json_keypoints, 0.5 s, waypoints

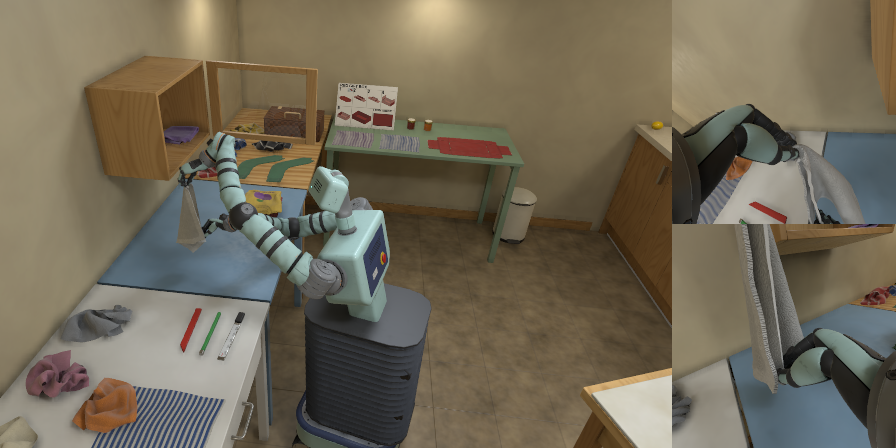R 638 83 201, 51 63 -59, 78 -62 1, 0, tips 12 33 105, 19 41 105, 5 41 106. L 672 84 421, 37 -6 -93, -52 -84 -15, 0, tips 13 -31 106, 18 -43 106, 7 -44 106. Base. Camera -306 1325 1227, 26 -80 -54, -94 -34 5
{"right": {"points": [577.5, 7.8, 271.9, 630.3, 89.6, 201.1, 646.0, 77.1, 201.2], "thumb": [11.6, 33.3, 105.3], "index": [18.6, 40.9, 105.1], "middle": [4.7, 41.5, 105.8]}, "left": {"points": [627.4, 90.9, 532.6, 666.6, 75.6, 419.8, 676.9, 92.5, 422.9], "thumb": [13.1, -31.5, 105.5], "index": [17.6, -43.1, 105.8], "middle": [7.3, -43.6, 106.1]}, "base": [0.0, 0.0, 0.000]}

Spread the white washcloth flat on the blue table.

{"right": {"points": [577.8, -1.7, 273.3, 629.1, 79.5, 200.7, 644.9, 67.3, 201.0], "thumb": [16.2, 64.3, 89.7], "index": [15.2, 22.2, 94.4], "middle": [4.3, 30.8, 99.4]}, "left": {"points": [625.9, 96.0, 532.4, 664.2, 80.6, 419.3, 675.0, 97.1, 422.5], "thumb": [16.3, -62.6, 90.5], "index": [15.7, -22.8, 96.0], "middle": [4.1, -32.4, 100.1]}, "base": [-0.3, 0.0, -0.001]}
